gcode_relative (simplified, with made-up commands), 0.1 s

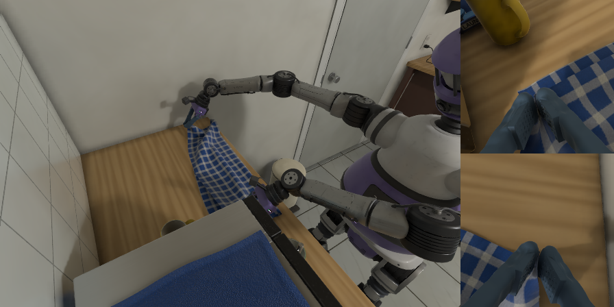R 571 -730 76, 58 -10 -81, -18 -98 0, 1. L 613 -201 73, 76 -28 -58, -34 -94 0, 2. Camera 864 162 744, -38 -63 -68, -87 50 2

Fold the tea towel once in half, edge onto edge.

T1 G91 G1 X-0.3 Y-4.2 Z17.7 A-0.5 B-1.4 C-0.5 S0.1
T2 G91 G1 X-1.3 Y1.6 Z20.1 A-0.3 B-0.5 C-0.5 S0.0
